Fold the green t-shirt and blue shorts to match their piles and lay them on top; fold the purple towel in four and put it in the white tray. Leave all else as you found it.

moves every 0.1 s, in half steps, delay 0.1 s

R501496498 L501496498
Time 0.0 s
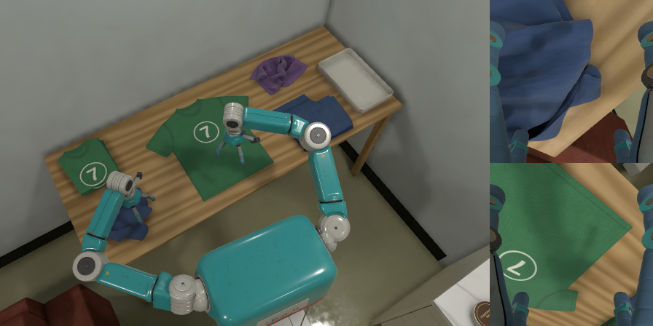C562 R490830438500600499408499460126t500427623i572500623m500572623r428500623e560789424 L392862391500600500592500539126t500573623i573500623m500427623r427500623e373823322

R501494498 L501494498
R501486498e499504504 L501486498e500492500
R501476496e497504508 L501476498e501482498
R501468496e497494508 L501468498e501474498
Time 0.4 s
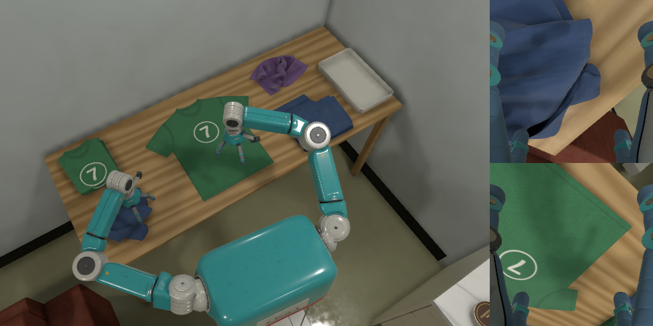C562 R490828438500600499408499460126t500427623i572500623m500572623r428500623e559790424 L392861391500600500592500539126t500573623i573500623m500427623r427500623e373823323

R501460498e496484505 L500460497e504466498
R501452498e496476502 L500452497e504456498
R501446498e496470499 L501446498e504450498
R501440498e492466497 L501440498e504450501
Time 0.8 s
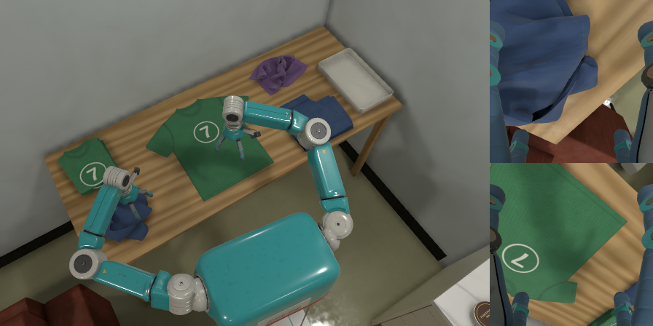C562 R490819438500600499408499460126t500427623i572500623m500572623r428500623e558786425 L392851391500600500592500539126t500573623i573500623m500427623r427500623e374815322

R500442497e492466497 L501442498e503452500
R500448497e495466496 L501446498e503454500
R501456498e498468499 L501456498e503460500
R501456498e498468499 L501456498e501460498
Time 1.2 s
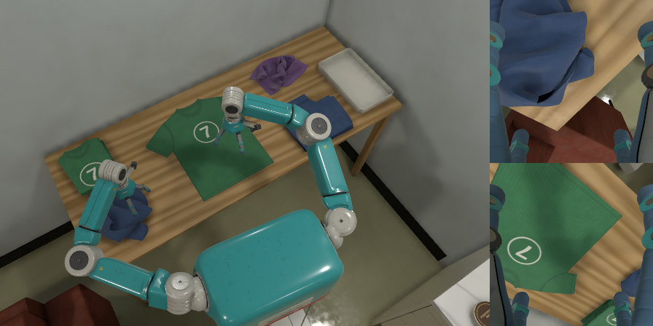C562 R490807438500600499408499460126t500427623i572500623m500572623r428500623e557779425 L392840391500600500592500539126t500573623i573500623m500427623r427500623e375804322

R501456498e498466499 L501454498e501458498
R501452498e497464498 L501452498e503456500
R501456498e498466499 L501456498e501460498
R501458498e497468500 L501456498e501460498
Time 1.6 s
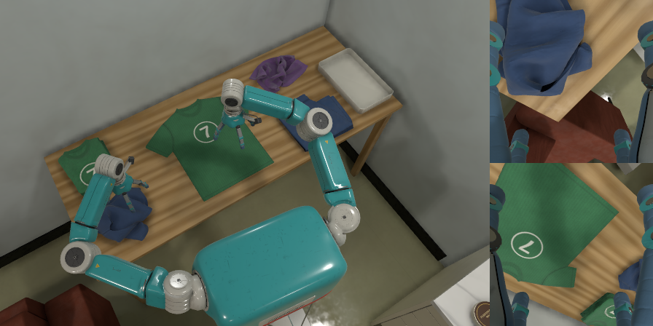C562 R490798438500600500408499460126t500427623i572500623m500572623r428500623e556771424 L392831391500600500592500539126t500573623i573500623m500427623r427500623e375795322

R500454497e497466500 L500454500e501456498
R500452497e496464499 L500454497e501454498
R501452498e496462499 L500452497e501456498
R501452498e498464499 L501454498e501456498
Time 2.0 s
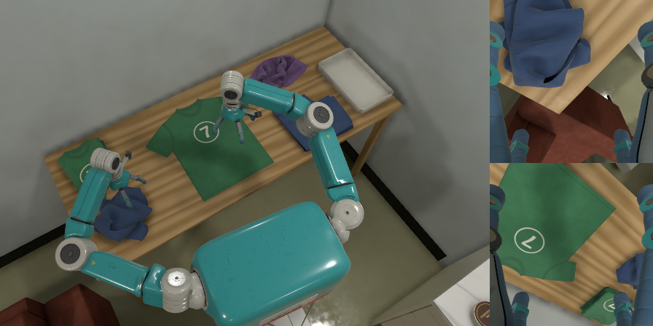C562 R490789438500600499408500460126t500427623i572500623m500572623r428500623e555763424 L392821391500600500592500539126t500573623i573500623m500427623r427500623e376786322

R501456498e497466500 L501456498e501458498
R501454498e497466500 L501452498e501458498
R501454498e497464500 L501454498e500456500
R501452498e496464499 L501454498e500456500
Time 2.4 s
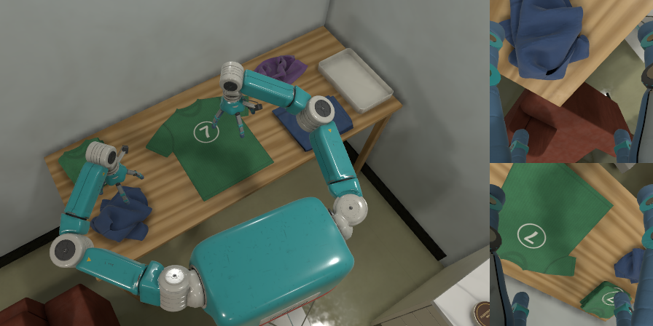C562 R490779438500600500408499460126t500427623i572500623m500572623r428500623e555756424 L392812392500600500592500539126t500573623i573500623m500427623r427500623e376776322

R500454497e496468499 L501456498e500458500
R500458497e496470502 L501456498e500460500
R501464498e498474503 L501462498e501462498
R501472498e500478503 L501472498e500468497
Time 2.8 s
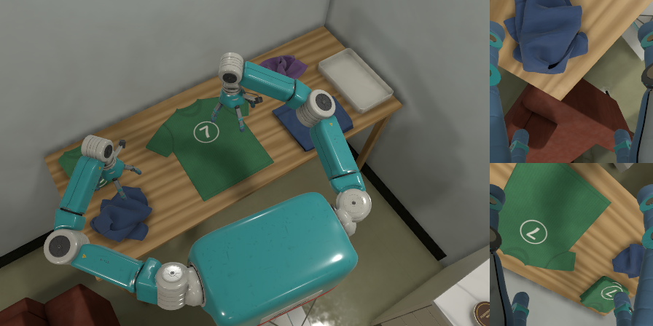C562 R490770438500600500408499460126t500427623i572500623m500572623r428500623e554748424 L392803392500600500592500539126t500573623i573500623m500427623r427500623e376767322

R501480498e502484501 L501482498e500480497
L500490497
hold
hold
